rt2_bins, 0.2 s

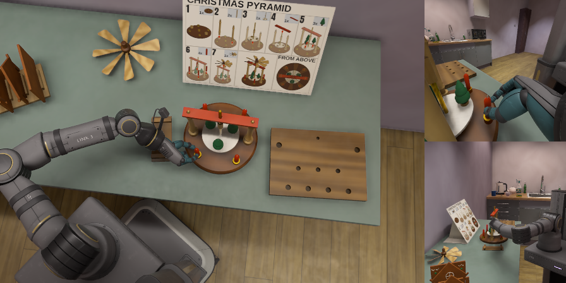R 38 -386 80, -33 -62 -71, -88 48 -1, 6, tips 14 26 104, 14 51 105, 5 37 53. Base. Camera -192 -213 1192, 18 -20 -96, -76 -65 -1

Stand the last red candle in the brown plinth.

0 139 138 139 129 129 133 200 127 120 128 127 136 128 128 127 131 128 128 128
